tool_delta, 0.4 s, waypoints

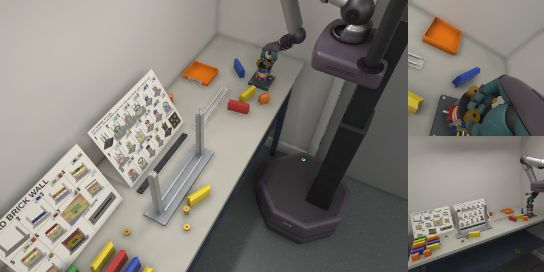R 321 1107 1424, 0 100 0, -69 0 72, 15, tips 15 32 124, 24 60 125, 5 63 124, -10 43 56, -22 42 51. Base. Camera 1258, 0 76 65, 100 0 0

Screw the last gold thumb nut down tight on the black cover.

R500502499499499592485t504529487i497488496m500488495r500500500l500500500 B500500500
